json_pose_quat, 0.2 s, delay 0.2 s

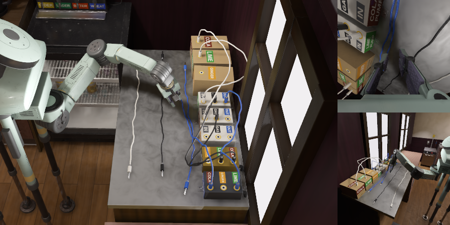R 757 132 94, 27 27 -92, -84 -40 -36, 27. Base. Camera 693 -1164 1433, 2 67 -74, 100 0 3
{"arm": {"position": [0.757, 0.132, 0.094], "rotation": [0.189, -0.836, 0.514, -0.044], "gripper": 0.027}, "base": [0.000, 0.000, 0.000]}

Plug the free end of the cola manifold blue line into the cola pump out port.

{"arm": {"position": [0.764, 0.207, 0.082], "rotation": [0.174, -0.791, 0.579, 0.090]}}
